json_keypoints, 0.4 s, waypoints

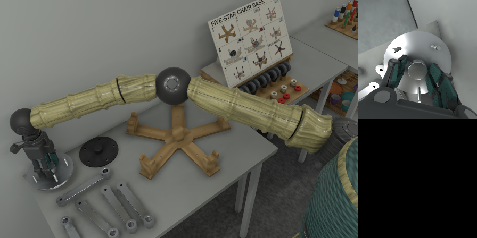R 1029 -308 73, 0 0 -100, 0 -100 0, 56. Camera 502 416 1033, 4 -70 -71, -100 -1 -4
{"arm": {"points": [1028.3, -307.8, 192.8, 1028.7, -269.9, 72.8, 1028.6, -345.7, 72.8]}}

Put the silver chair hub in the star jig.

{"arm": {"points": [1028.6, -308.5, 189.5, 1029.2, -282.2, 69.5, 1029.1, -334.9, 69.5]}}
